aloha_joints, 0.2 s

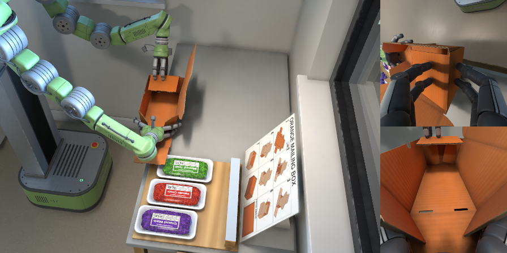R joints 18 43 12 18 102 -120 17, 611 -139 812, 1 91 -42, 100 -1 1, 126, tips 19 -100 127, 18 100 130, -18 77 144, -18 -78 143. L joints 4 18 32 65 94 -146 -19, 581 94 884, 2 -54 -84, -2 84 -54, 46, tips 19 31 147, 18 -31 146, -18 -31 147, -18 31 147. Torso joints 653. Base. Camera 888 -1263 2104, -8 66 -75, 99 13 1
[0.066, 0.310, 0.564, 1.139, 1.648, -2.554, -0.330, 0.36, 0.019, 0.031, 0.147, 0.018, -0.031, 0.146, -0.018, -0.031, 0.147, -0.018, 0.031, 0.147, 0.310, 0.744, 0.212, 0.308, 1.772, -2.090, 0.297, 1.00, 0.019, -0.100, 0.127, 0.018, 0.100, 0.130, -0.018, 0.077, 0.144, -0.018, -0.078, 0.143, 0.653, 0.000, 0.000, 0.000]

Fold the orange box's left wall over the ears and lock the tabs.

[0.002, 0.318, 0.560, 1.146, 1.525, -2.575, -0.299, 0.35, 0.019, 0.032, 0.147, 0.018, -0.029, 0.147, -0.018, -0.030, 0.147, -0.018, 0.032, 0.147, 0.308, 0.747, 0.209, 0.307, 1.766, -2.086, 0.303, 1.00, 0.019, -0.101, 0.128, 0.018, 0.101, 0.129, -0.018, 0.066, 0.148, -0.018, -0.068, 0.147, 0.653, 0.000, 0.000, 0.000]
